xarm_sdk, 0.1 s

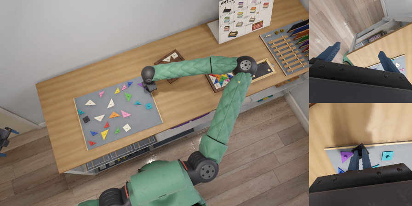R 640 -174 857, 0 0 -100, -99 -10 0, 11. L 559 631 1045, 0 0 -100, 74 -67 0, 110. Camera 102 7 2222, 30 -12 -95, -38 -92 -1
right.set_servo_cartesian([639.8, -174.3, 857.2, 179.9, 0.3, -84.2])
right.set_gripper_position(82)
left.set_servo_cartesian([558.7, 630.8, 1044.6, -179.9, -0.1, 47.8])
left.set_gripper_position(850)

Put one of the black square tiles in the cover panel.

right.set_servo_cartesian([677.5, -212.6, 858.0, 179.8, 0.2, -87.7])
right.set_gripper_position(0)
left.set_servo_cartesian([558.7, 631.3, 1044.3, -180.0, 0.0, 47.8])
